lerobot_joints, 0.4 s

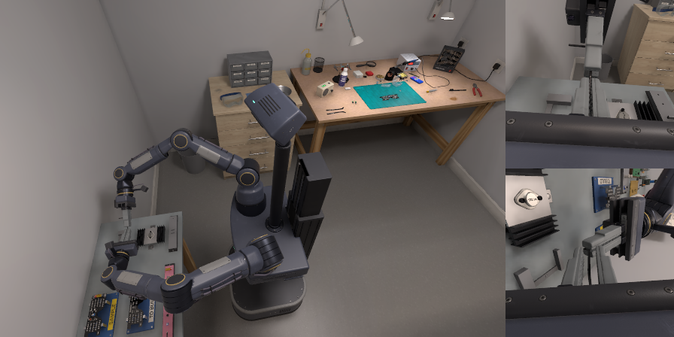R joints 11 57 15 59 30 70 -14, 623 -65 124, 0 87 -50, -1 50 87, 16. L joints 14 68 32 61 30 59 72, 625 -33 111, 1 -97 -26, -100 -1 0, 2. Torso joints 444. Base. Camera 179 595 1150, -11 -65 -75, -98 18 0
{"right_j1.pos": 11.0, "right_j2.pos": 56.6, "right_j3.pos": 15.0, "right_j4.pos": 59.1, "right_j5.pos": 29.6, "right_j6.pos": 70.0, "right_j7.pos": -14.5, "right_grip.pos": 14, "left_j1.pos": 14.0, "left_j2.pos": 68.0, "left_j3.pos": 32.1, "left_j4.pos": 60.6, "left_j5.pos": 30.0, "left_j6.pos": 58.9, "left_j7.pos": 72.5, "left_grip.pos": 2, "t1.pos": 444.3, "forward.pos": 0.0, "left.pos": 0.0, "turn_left.pos": 0.0}

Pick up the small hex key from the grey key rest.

{"right_j1.pos": 11.1, "right_j2.pos": 56.6, "right_j3.pos": 15.0, "right_j4.pos": 59.2, "right_j5.pos": 29.6, "right_j6.pos": 70.0, "right_j7.pos": -14.5, "right_grip.pos": 1, "left_j1.pos": 14.0, "left_j2.pos": 68.0, "left_j3.pos": 32.1, "left_j4.pos": 60.6, "left_j5.pos": 30.0, "left_j6.pos": 58.9, "left_j7.pos": 72.5, "left_grip.pos": 0, "t1.pos": 444.3, "forward.pos": -0.1, "left.pos": -0.1, "turn_left.pos": 0.0}
